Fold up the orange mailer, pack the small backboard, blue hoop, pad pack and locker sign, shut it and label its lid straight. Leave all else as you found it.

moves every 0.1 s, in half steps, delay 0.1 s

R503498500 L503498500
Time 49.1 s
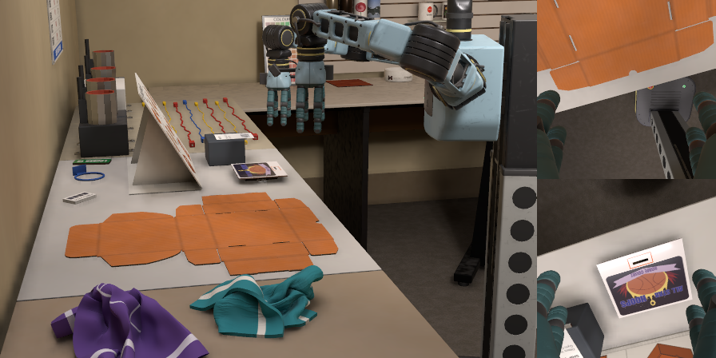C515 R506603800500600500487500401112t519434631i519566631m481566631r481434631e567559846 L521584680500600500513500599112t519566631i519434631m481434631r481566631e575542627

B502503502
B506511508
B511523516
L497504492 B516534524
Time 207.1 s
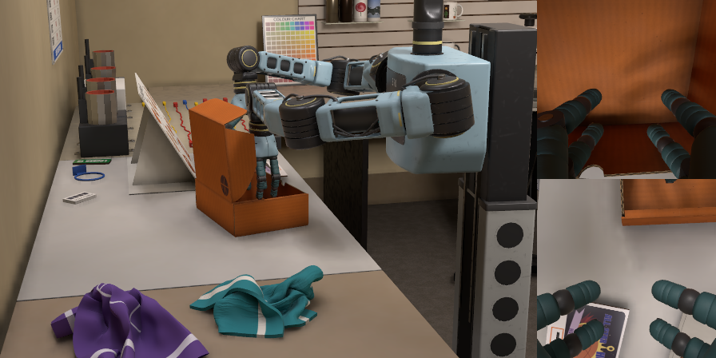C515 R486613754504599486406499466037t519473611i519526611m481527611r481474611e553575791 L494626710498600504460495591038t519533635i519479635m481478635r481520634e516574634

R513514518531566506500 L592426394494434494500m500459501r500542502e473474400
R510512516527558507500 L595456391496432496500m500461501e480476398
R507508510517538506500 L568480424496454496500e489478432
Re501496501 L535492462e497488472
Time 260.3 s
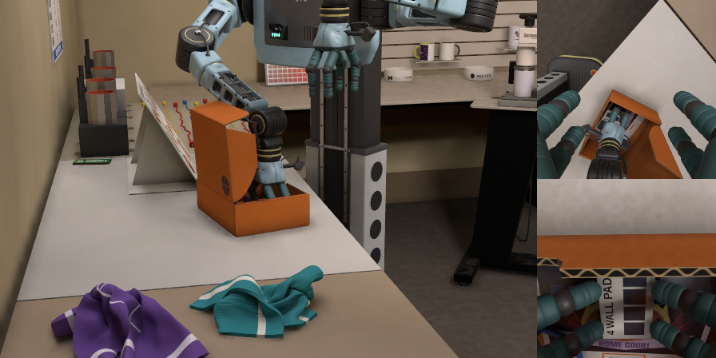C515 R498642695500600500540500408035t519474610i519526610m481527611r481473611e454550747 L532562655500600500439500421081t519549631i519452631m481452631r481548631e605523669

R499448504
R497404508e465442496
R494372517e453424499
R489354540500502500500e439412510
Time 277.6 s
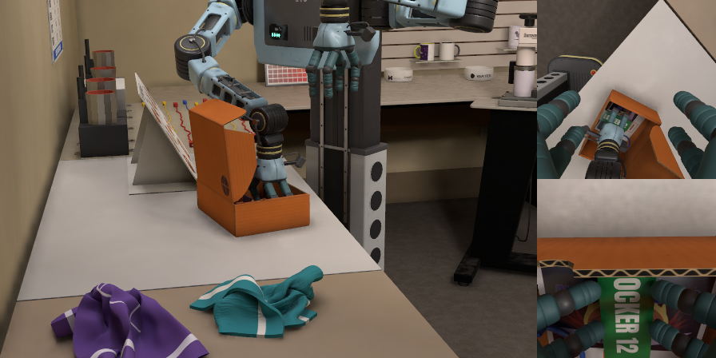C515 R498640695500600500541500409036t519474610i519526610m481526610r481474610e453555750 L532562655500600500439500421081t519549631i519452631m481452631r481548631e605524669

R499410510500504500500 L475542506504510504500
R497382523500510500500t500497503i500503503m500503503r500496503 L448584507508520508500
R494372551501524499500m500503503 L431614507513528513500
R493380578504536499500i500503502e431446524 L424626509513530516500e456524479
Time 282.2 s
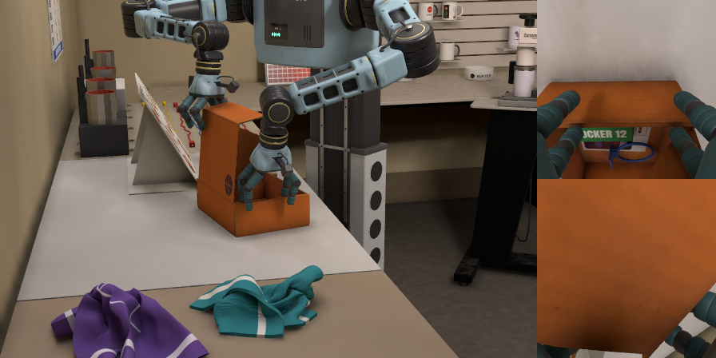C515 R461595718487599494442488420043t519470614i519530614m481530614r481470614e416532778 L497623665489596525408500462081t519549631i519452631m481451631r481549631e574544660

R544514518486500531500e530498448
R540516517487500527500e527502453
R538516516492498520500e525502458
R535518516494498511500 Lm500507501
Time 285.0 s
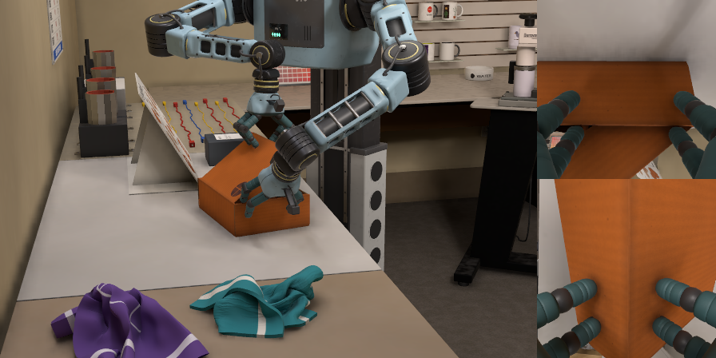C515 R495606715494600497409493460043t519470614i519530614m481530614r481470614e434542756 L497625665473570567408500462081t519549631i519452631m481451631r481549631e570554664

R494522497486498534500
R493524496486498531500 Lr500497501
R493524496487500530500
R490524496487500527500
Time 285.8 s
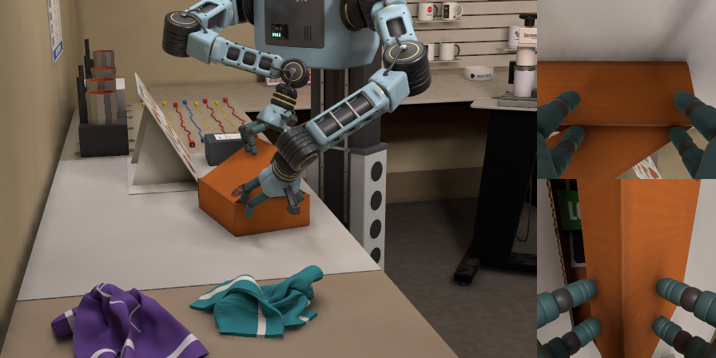C515 R492613713459589481418455464044t519470614i519530614m481530614r481471613e446541747 L497625665473569566408500462081t519549631i519452631m481452631r481549631e570554664

R494508497499500504500
hold
Lm500506502
Ri500499499
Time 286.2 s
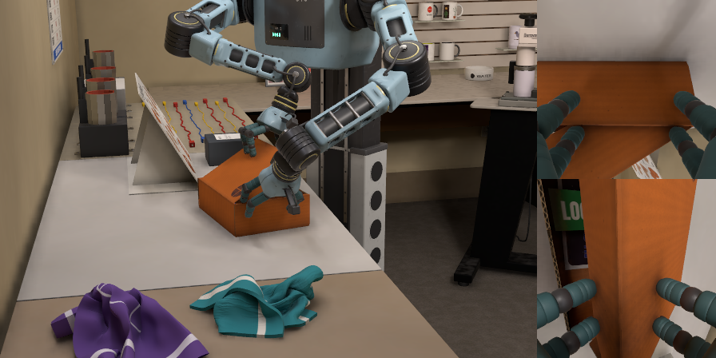C515 R492614713456588480420452465044t519470614i519530614m481530614r481470614e447541747 L497625665472569566408500462081t519549631i519452631m481452631r481549631e570554664

hold
R500504500 Lr500495501
R506510503500502500500 Lm500506501
R508516503499504501500
R508520503499504504500r500501500
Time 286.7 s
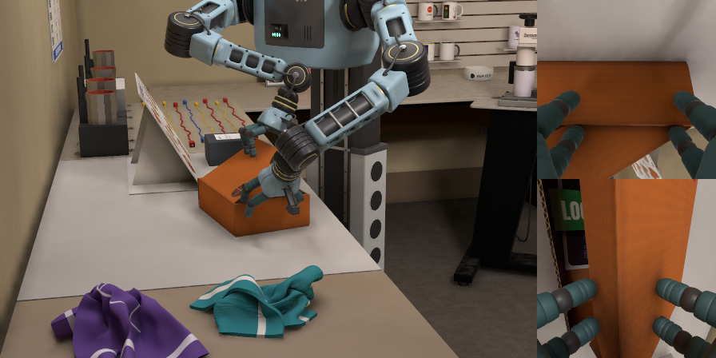C515 R492614713456588481420452465043t519470614i519530614m481530614r481470614e448541746 L497625664473569567408500462081t519549631i519452631m481451632r481549631e570554663

R507518501499502501500
R506518503503500494500r500501499
R507516504504500490500t500501499
R510514504504500490500m500499499r500502499
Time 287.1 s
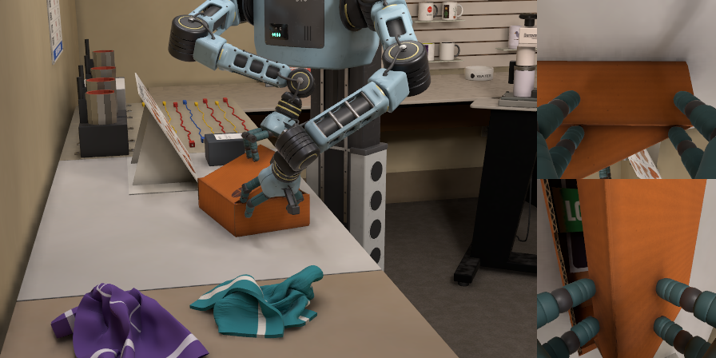C515 R493617714455587481420451466044t519470614i519530614m481530614r481469615e450543746 L497625664473569567408500462081t519549631i519452631m481451631r481549631e570554664

R517510506507500482500
R524504510514500463500 Lm500507500
R530502513521500450500t500498501i500503502m500502501r500498501
R531504514523500449500t500497502i500503503m500503502r500498502
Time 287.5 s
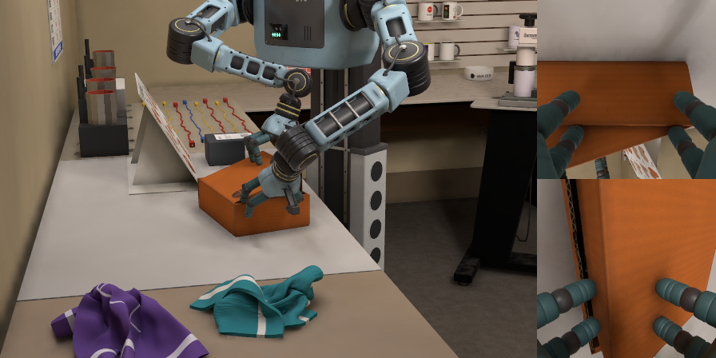C515 R496619715465592485415462464043t519471614i519530614m481530614r481470614e447545748 L497625664473569567408500462081t519549631i519452631m481451631r481549631e570554664

R530510513518500456500i500503502
R527518510514500466500 Lm500507501
R521524507510500473500e489518517
R516528504507500482500
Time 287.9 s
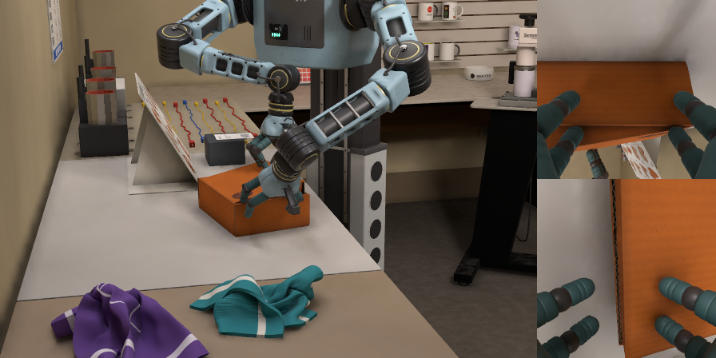C515 R502621718491600496408490461048t519468615i519533616m481532616r481468616e441549753 L497625664472570566408500461081t519549631i519452631m481451631r481549631e571554664

R510530504504500487500
R506528503
R501522501
Lm500508502r500496500
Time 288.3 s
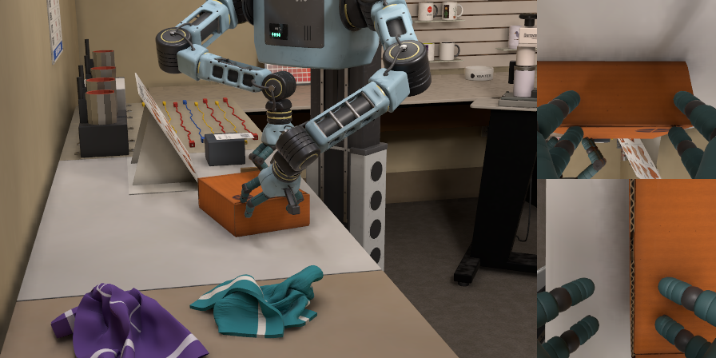C515 R505625719500600500408500461048t519468616i519532616m481532616r481468616e440552755 L497625664472570566408500461081t519549631i519452631m481451631r481549631e571554664

hold
hold
R500494500i500501501 L506506494
R500478500t500506495i500495496m500495496r500505495 L511490486t500495499i500506498m500510500r500492498
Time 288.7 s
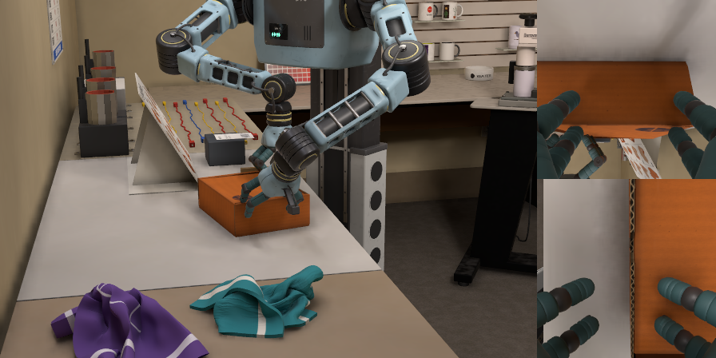C515 R504626719500600499408499461047t519468616i519532615m481532615r481468616e441552755 L497625664473570566408500462081t519549631i519452631m481451631r481549631e570554664

R499458504t500503499i500497499m500497499r500503499 L524470459493504504500t500489489i500514486m500513488r500485486
R497446508t500509497i500485494m500486494r500514495 L537448438490508513500t500487486i500515485m500511486r500485485
R497442514t500515492i500476486m500476486r500523487 L552438428480518525500t500484483i500515483m500513482r500486483
R497448514t500501497i500499497m500499497r500501497 L561438431472528537500t500488488i500510489m500510487r500490489
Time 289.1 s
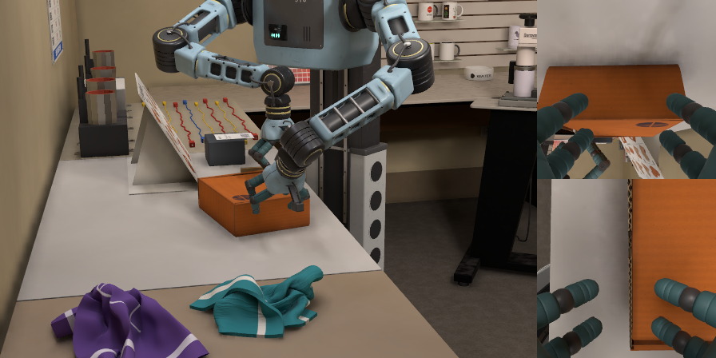C515 R504621719500600500408500461039t519473613i519527613m481527613r481473613e439550756 L500621658472571565407497464059t519538623i519463622m481463624r481536622e573551663

R497458514t500498498i500503499m500503499r500497498 L564446436465538547500t500495499i500507498m500507498r500493498
R497468508t500496501r500492502e494482497 L564454442462542550500t500497497i500503497m500503496r500497497
R497482506e497486497 L558462450462540547500t500495498i500508497m500508497r500492497
Rr500499500 L551470460465538541500t500486491i500519489m500519488r500482489
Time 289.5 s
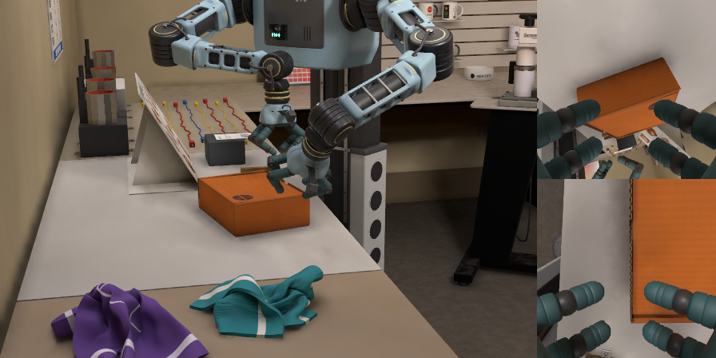C515 R504613721500600499408500461029t519476609i519521609m481521609r481479609e437547756 L511612646466575557406468486039t519528615i519473614m481472615r481527614e584545663

L538476470470530533500t500498499i500503498m500503498r500498498
L530482479477524525500t500504501i500494501m500495500r500506501
L517488489486514514500t500508502
L508494497
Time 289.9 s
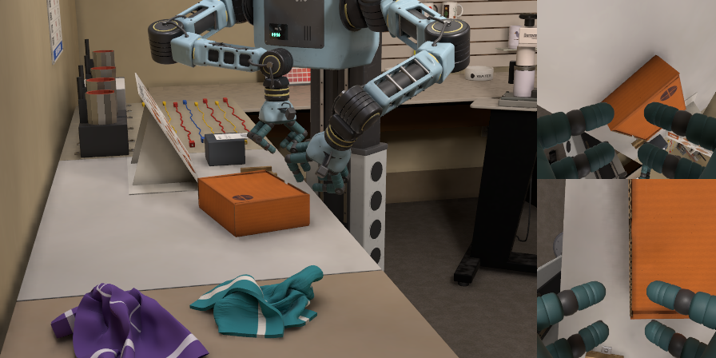C515 R504611721500600500408500461029t519477609i519522609m481523609r481478609e436546756 L518607639460577550415448512025t519522610i519481609m481480609r481519609e592542664

hold
Li500499500
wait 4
R500500506
L500498506
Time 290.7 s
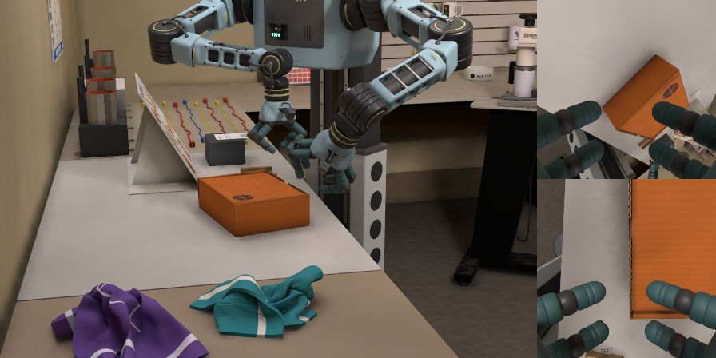C515 R504612721500600500408500461029t519477609i519522609m481523609r481478609e436546756 L519607638459577549417446515037t519526610i519474611m481474611r481526611e593541665

R500500506
hold
L500498503
hold
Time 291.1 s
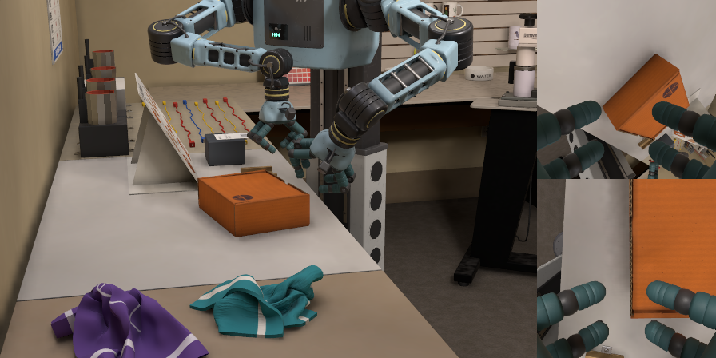C515 R504612721500600500408500461029t519477609i519522609m481523609r481478609e436546756 L519607639459577549417446515037t519526610i519474611m481474611r481526611e593541665

hold
B499501498
B496504492
B493509483
B489513474
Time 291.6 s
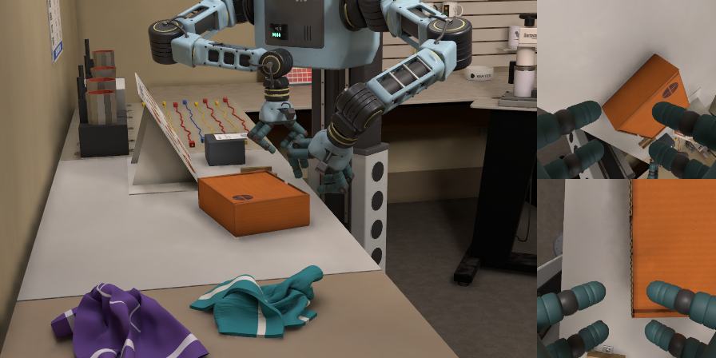C515 R504612722500600500407500463029t519477609i519522609m481523609r481478609e437546757 L518607639460577550417446517037t519526610i519474611m481474611r481526611e593541664

B485518466
B482522458
B479526450
B476529443
